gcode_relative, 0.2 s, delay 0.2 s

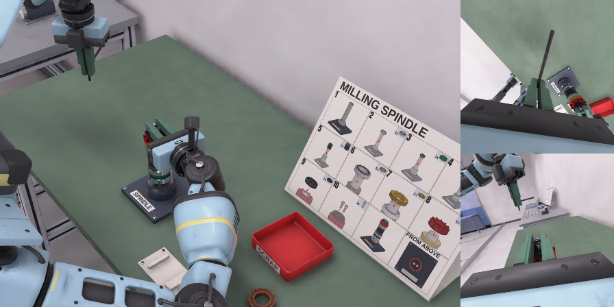R 538 19 209, 10 99 0, 99 -10 1, 15. L 496 216 272, 1 0 -100, 66 -75 1, 4. Base. Camera -9 -892 1006, 49 59 -64, 77 -64 1

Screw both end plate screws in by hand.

T1 G91 G1 X5.8 Y10.9 Z-0.3
T2 G91 G1 X0.0 Y0.0 Z0.0 A0.0 B0.0 C0.0 S0.0
